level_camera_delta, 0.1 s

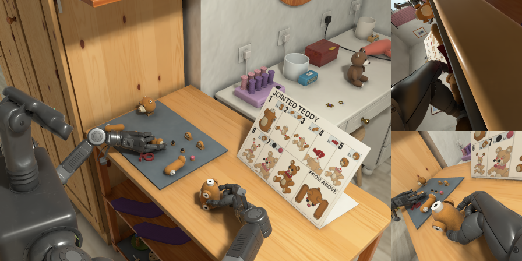R 55 982 938, -81 42 41, 45 0 89, 30, tips 15 15 124, 15 75 125, 6 45 63, -10 43 56, -22 42 51. L -174 998 1248, 64 31 71, -75 3 66, 96, tips 15 12 123, 24 -104 125, 6 -106 125, -10 -40 66, -21 -40 59. Base. Camera 1028, 0 61 80, 100 1 0

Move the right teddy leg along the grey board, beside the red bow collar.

R500500500500500500485t500522496i502479495m500500500r500500500l501499500 L498496498t500500500i500498500m500500500r500500500l500500499 B500500500
